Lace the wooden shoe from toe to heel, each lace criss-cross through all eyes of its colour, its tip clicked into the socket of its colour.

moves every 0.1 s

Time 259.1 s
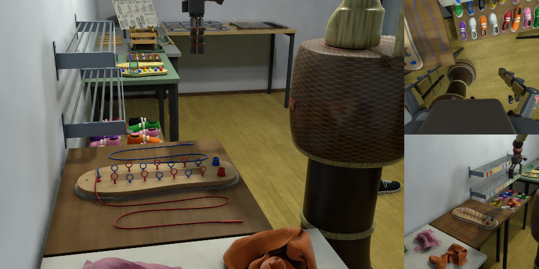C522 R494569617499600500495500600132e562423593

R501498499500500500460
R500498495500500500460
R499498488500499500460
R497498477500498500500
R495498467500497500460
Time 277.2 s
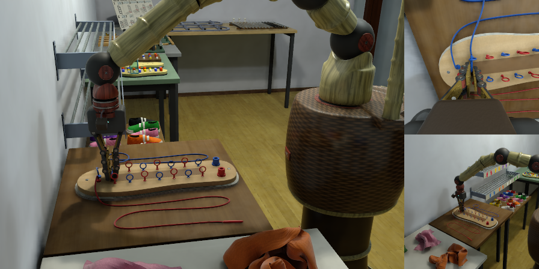C522 R439629503500600501599500515005e524506537

R508496500499472500500
R513497503500467500500
R520497505500460500500
R527496506500454500500
R532497507500452499500
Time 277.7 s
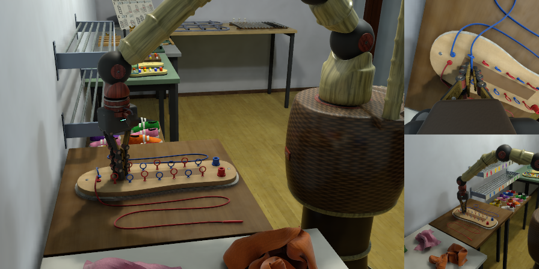C522 R447628504499600500571501570005e529500538

R534497507500452499500
R535498508501455499500
R531498506500461499500
R526499505500468499500
R520501504500479499500
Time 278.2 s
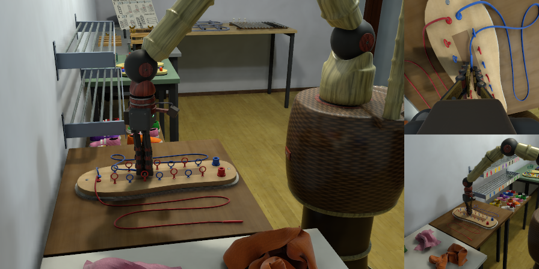C522 R462628507499600500507500600004e536491539

R514501503500488500500
R509500502
hold
hold
hold
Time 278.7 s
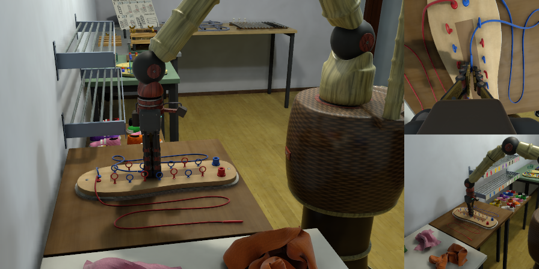C522 R466629507499600500496500600004e538489539

R501498501500500500510
R501498501
hold
hold
hold
hold
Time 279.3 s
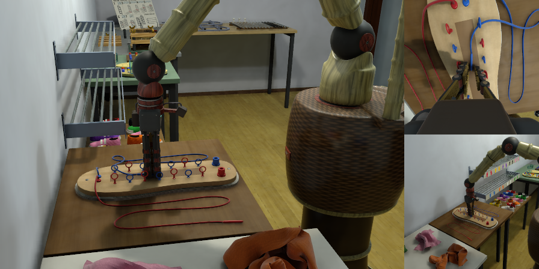C522 R466629507499600501496499600016e538489539

R500498501
R494496501
R487494500
R476494500
R471497500
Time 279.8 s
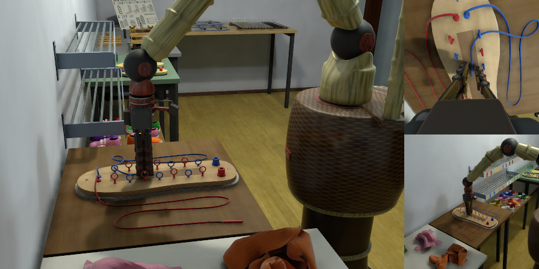C522 R459628507499600501496499600016e536491539

R473498500
R481499499
R491497500
hold
hold
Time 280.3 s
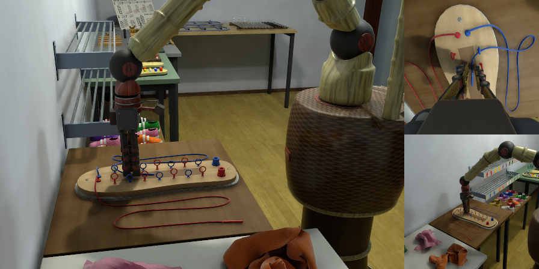C522 R452628507500600501496499600016e531496539

R501498501
hold
hold
R501501501500502500500
R502502502500504500500
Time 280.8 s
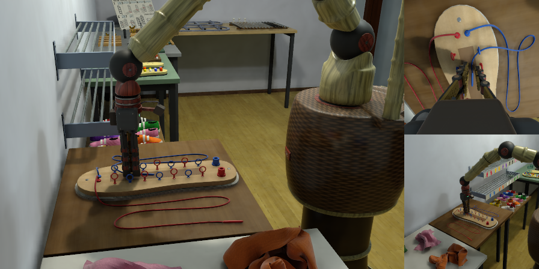C522 R452628507500600501498499600016e531496539

R502504502500505500500
R502502502500504500500
R502501502
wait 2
R501500502500500500484
hold
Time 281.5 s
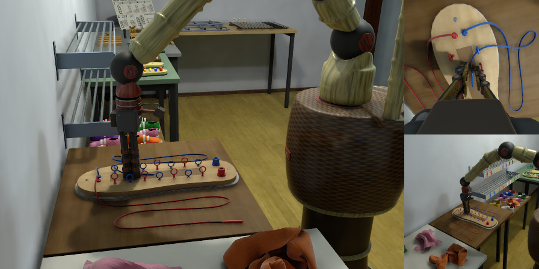C522 R452629507499600500502500600016e531497539

hold
hold
R502500502
hold
hold
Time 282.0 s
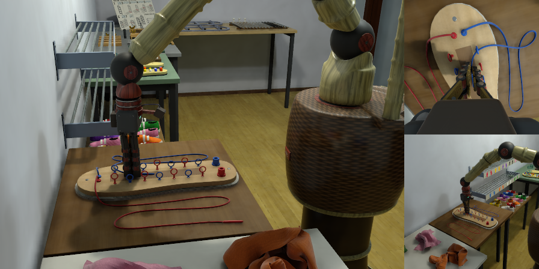C522 R452630508499600500503500600003e531497539

hold
R501494501
R501485501
R501477499
R502473498
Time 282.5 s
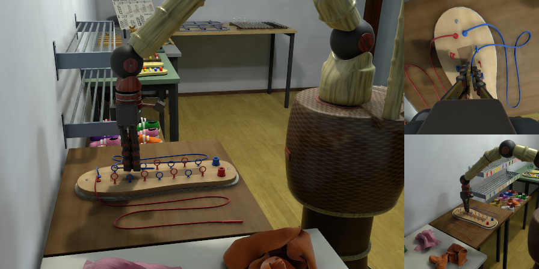C522 R453624507499600500503500600003e532494539

R504478492500501500500
R506485483500503500500
R510495472500504500500
R514501464500503500500
R517508460
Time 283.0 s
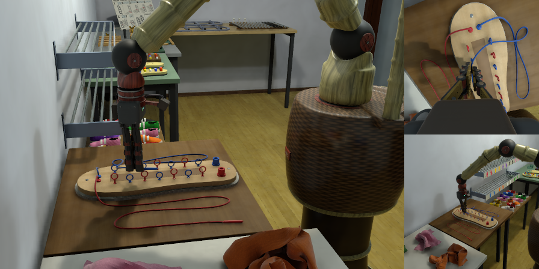C522 R457621495499600501507499600003e536492535

R518514461499499500500
R517517464499495500500
R514515467499490500500
R510509468499485500500
R506503467499480500500
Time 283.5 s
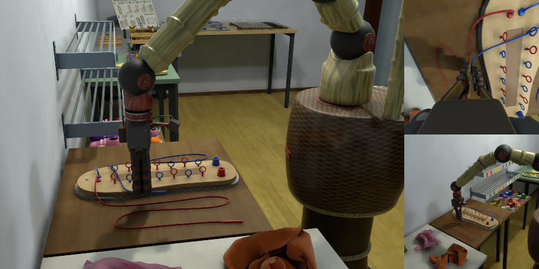C522 R463628476500600501491499600003e537499524

R505500471500476500500
R502499479500475500500
R499498490499473500500
R496497502499468500500
R494496510499461500500
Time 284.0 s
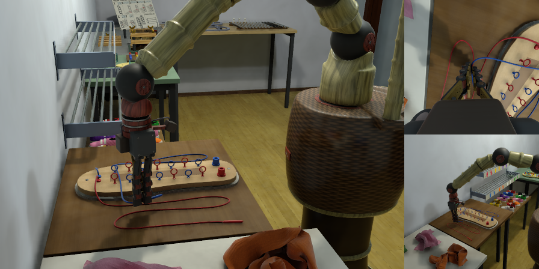C522 R463628470499600500445499583003e537502519

R492495514500456500500
R490495515500453500500
R490496516500451500500
R490497518500454500500
R491497519500460500500
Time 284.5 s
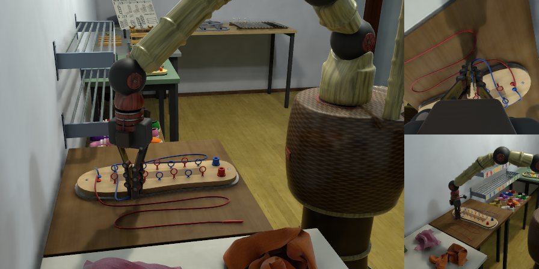C522 R457627477499600500402499519003e534502523

R492497516501469500500
R495497512501478500500
R497497507500487500500
hold
hold
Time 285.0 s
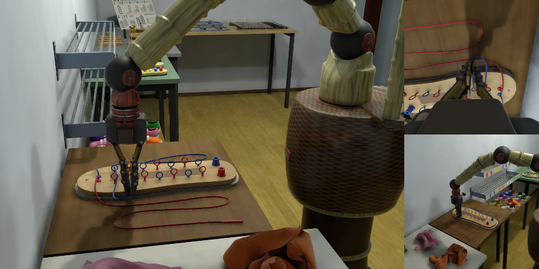C522 R455627481499600500400499491003e533501526

hold
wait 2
R500499507500499500500
R500500514
R499500520499499499500
R498499521
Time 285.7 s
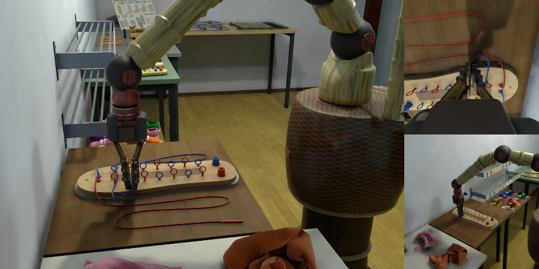C522 R454627487500600500400500490003e533501528

R496498519500500500500
R498498515
R499498510
hold
hold
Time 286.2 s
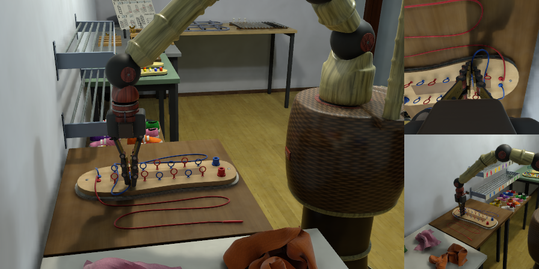C522 R453627492500600500400500490003e532499531

hold
R501498500500500500522
hold
R501498501
hold
hold
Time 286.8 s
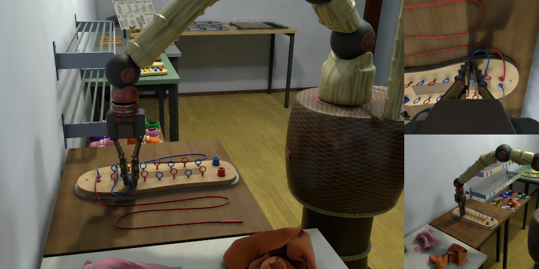C522 R453627492500600500400500490011e532500531

hold
hold
hold
R501498501500499500500
R501495502500496500500
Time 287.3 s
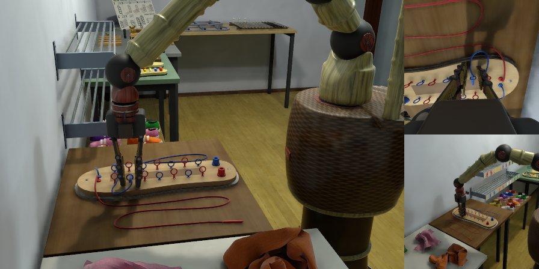C522 R453627492500600500401500490025e532500531

R500493505499494500500
R499493509499494500500
R498496515
R497497521
R496498526
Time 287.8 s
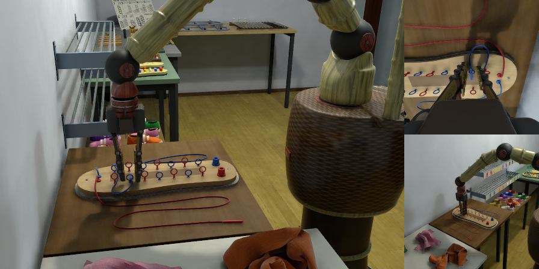C522 R452626497500600500401500483025e531498534

R497498525
R499498518
R500498509
hold
R501498501
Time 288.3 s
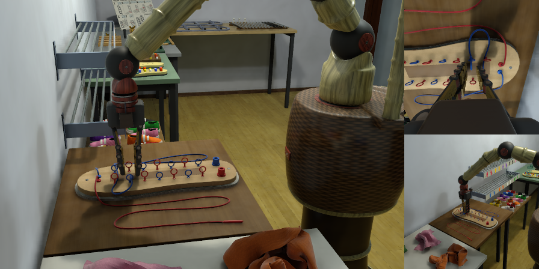C522 R451626504500600500401500483025e531497538

hold
hold
hold
hold
hold
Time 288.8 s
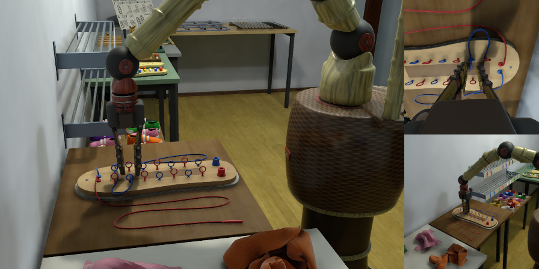C522 R451626504500600500401500483025e531496538

hold
hold
R501502501500500501488
R501505501
R502507501
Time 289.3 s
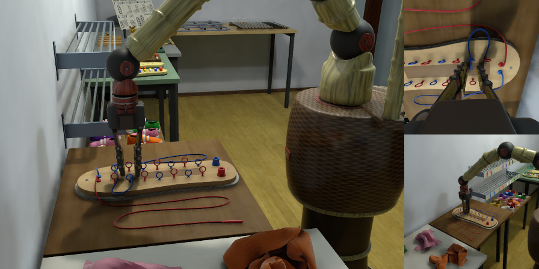C522 R451627504500600500401500483024e531497538

R501505501
R501503501
hold
hold
hold
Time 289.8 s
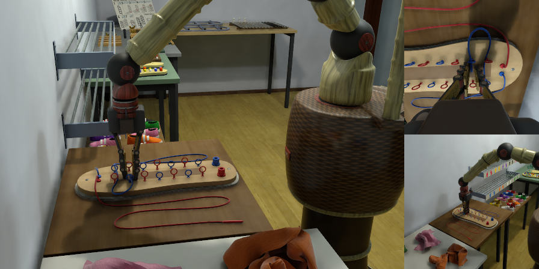C522 R451629504500600500401500483013e530498537

hold
R501498501500500500487
hold
hold
hold
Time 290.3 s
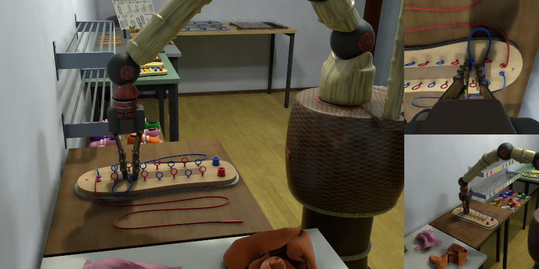C522 R451629504500600500401500483011e530498537

hold
hold
hold
hold
hold
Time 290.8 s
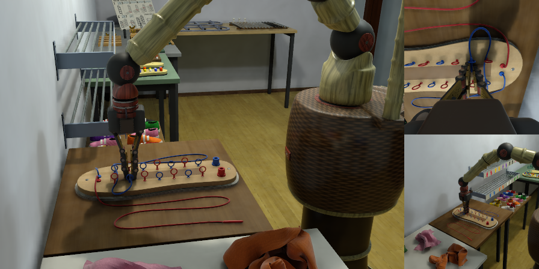C522 R451629504500600500401500483005e530498537

R501497505500504500500
R502496508500510500500
R504495508500516500500
R507496506500521500500
R512497504500530500500
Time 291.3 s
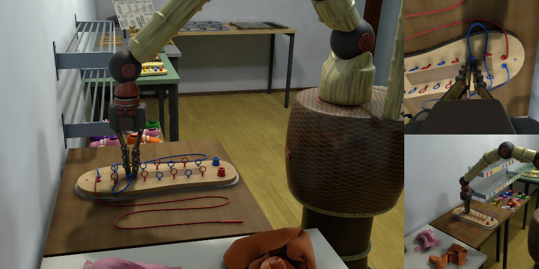C522 R452628507500600500400500503005e531496539

R516498503500539500500
R522498504500545500500
R526498505500547500500
R530497507500546499500
R532498508500544499500
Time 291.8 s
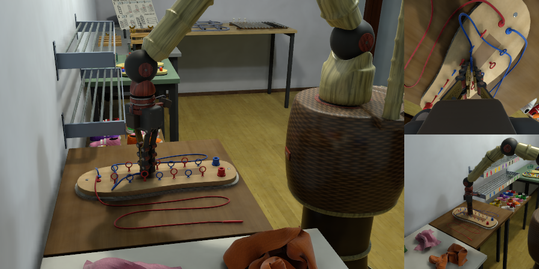C522 R463628508500600500428500570005e537490540

R528497507500539500500
R523498506500531500500
R517499505500520499500
R514501504500511499500
R508501503
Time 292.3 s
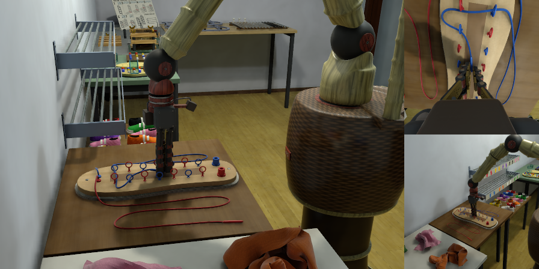C522 R473629511500600500468500595005e542485541

hold
R501498501500500500500
hold
hold
R501498501500500500510
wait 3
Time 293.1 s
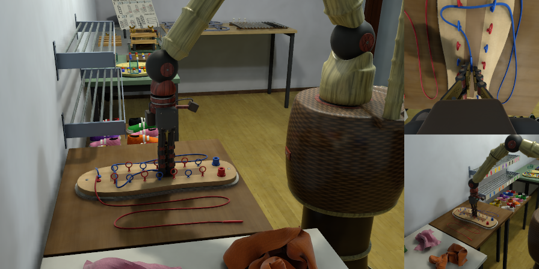C522 R474629511500600500469500595005e542485541

hold
hold
hold
hold
R497497500
R492495498
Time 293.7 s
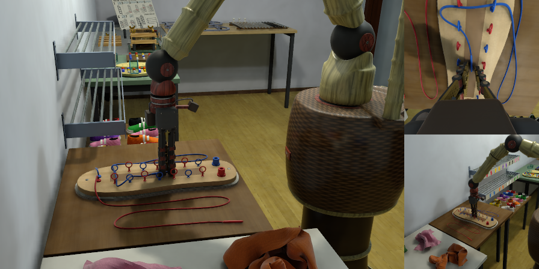C522 R474629511500600500469500595016e542485541

R484494495
R477496492
R474497492
R479498494
R488498497
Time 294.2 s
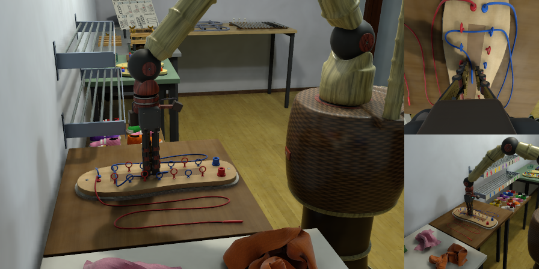C522 R463628507501600500469500595016e537490539

hold
hold
R501498501
hold
hold
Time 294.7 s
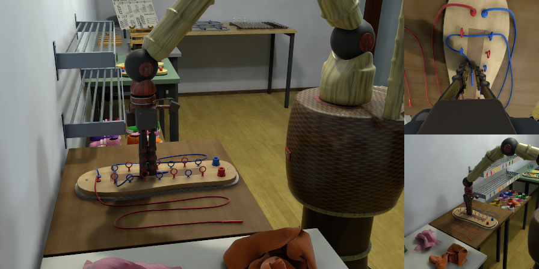C522 R462628507500600500469500595016e536491539

hold
R501500501500498500500
R502502501500495500500
R502504501500494500500
R502504500500494500500
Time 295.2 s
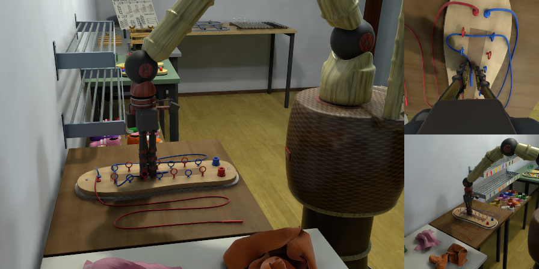C522 R462629507500600500464500593016e536492539

R502502500
hold
hold
R502500500500500500492
R502500500500500500492
R501500501500500500492
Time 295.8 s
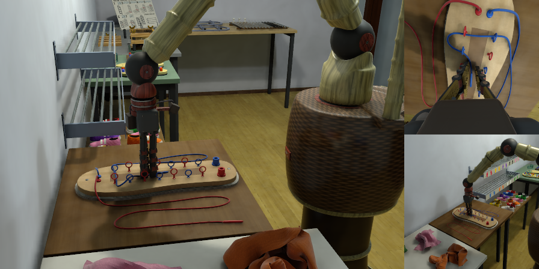C522 R462629507500600500461500592015e536492539

hold
R501500501500500500490
hold
hold
hold
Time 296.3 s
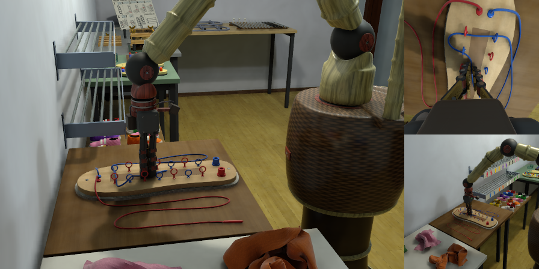C522 R462630507500600500461500592003e536492538

hold
hold
R501494502
R501487502
R500478502
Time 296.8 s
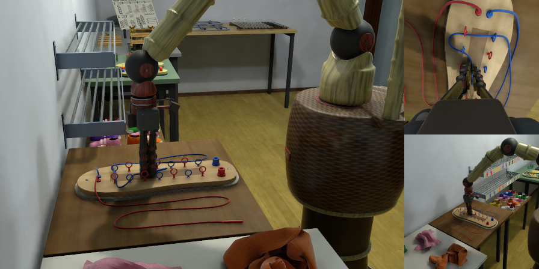C522 R462627507500600500461500592003e536491539

R501473503
R501477508500499500500
R501485516
R500494527500498500500
R500499537499498500500
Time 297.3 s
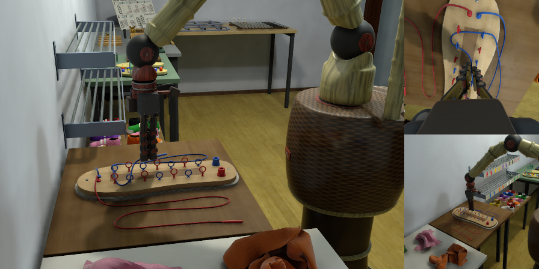C522 R462620514500600500459500591003e539485543

R500505543500499500500
R502512544500502500500
R503517541501505500500
R501515537500507500500
R498510534500512500500
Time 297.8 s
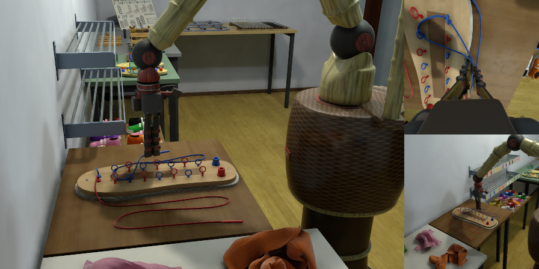C522 R462627534500600499465501594003e537485553

R496505534500518500500
R494502531501522500500
R494499525501523500500
R495499515501524500500
R496498505501527501500
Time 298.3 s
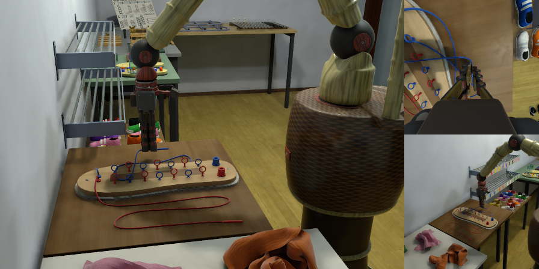C522 R459628546500600500504500600003e535486559

R497497495501533501500
R497496489500539500500
R497496486500544500500
R497496485500547500500
R496496484500547501500
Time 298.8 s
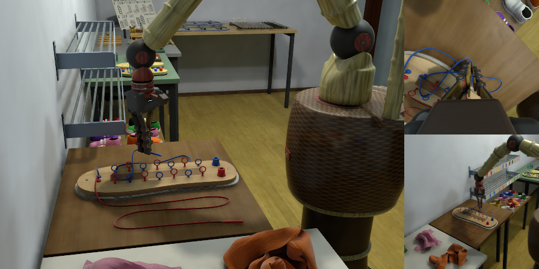C522 R457627540500600501569499573003e534487556

R496496483500547501500
R496497483500543500500
R497498485499538500500
R498498488499530500500
R499498492499521501500
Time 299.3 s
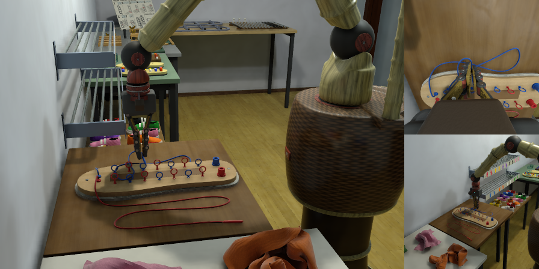C522 R455627532500600500599500516003e533489553

R499497496500512500500
R500498499500505500500
hold
hold
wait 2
R503499496
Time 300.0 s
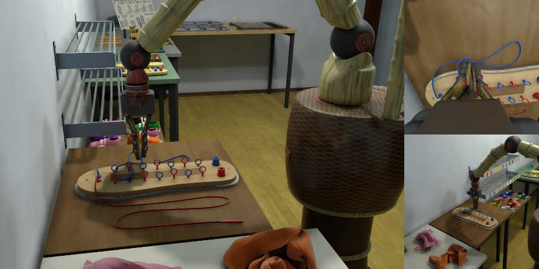C522 R455627531500600500600500509003e533489552

R505500489
R506500483
R505499481
R504499483
R504499486
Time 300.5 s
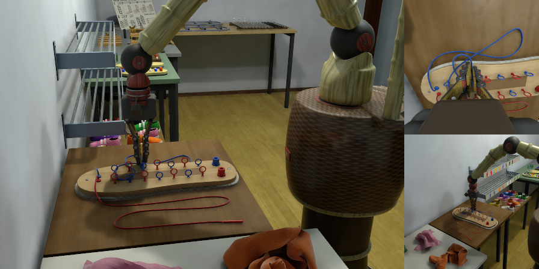C522 R457627523500600500600500509003e534490548

R503499492
hold
hold
hold
hold
hold
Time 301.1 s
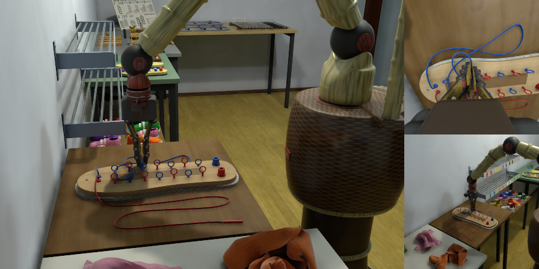C522 R457628521500600500600500509003e534490547

R501498501500500500522
hold
hold
hold
hold
hold
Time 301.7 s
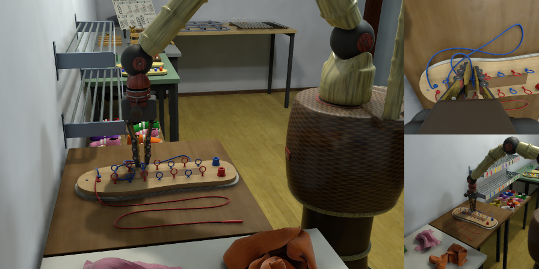C522 R457628521500600500600500509016e534490547

hold
hold
R501497500500498500500
R501495499500495500500
R502493495500493500500
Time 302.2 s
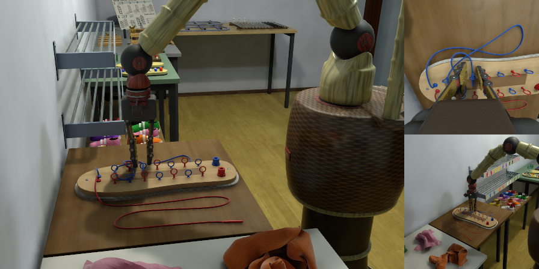C522 R457627521500600500599500512025e534490546

R503494491500495500500
R505496484500497500500
R506498477
R506499475
R505499480
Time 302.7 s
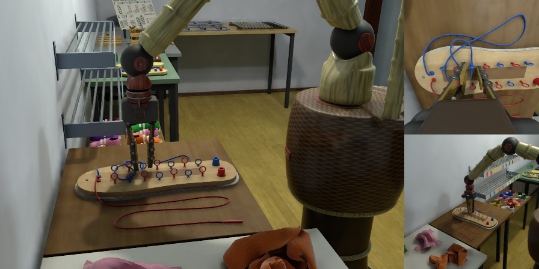C522 R459626512500600500598500518025e535490542

R503498489
R501497496
hold
hold
hold
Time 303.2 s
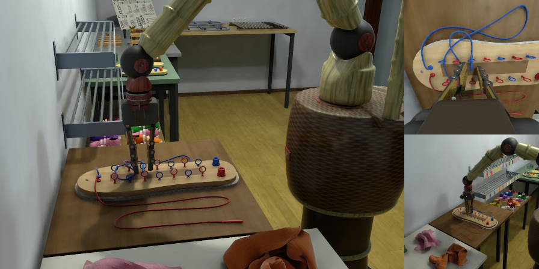C522 R459626509500600500598500518025e535491540

hold
hold
hold
hold
hold
